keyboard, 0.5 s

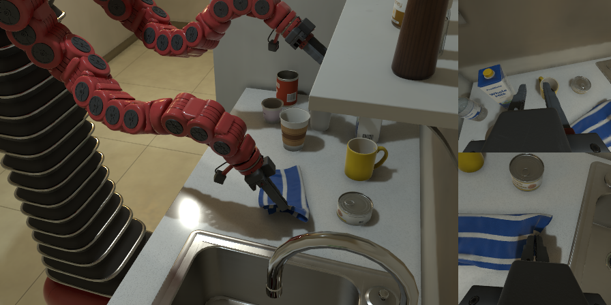R 100 735 788, 53 85 -4, -8 0 -100, 3. L 252 504 1066, 73 59 -36, -44 0 -90, 30. Camera 1703, -2 59 81, 100 4 0

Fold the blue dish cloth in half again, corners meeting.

R> a2 r50 s17 l1 x3
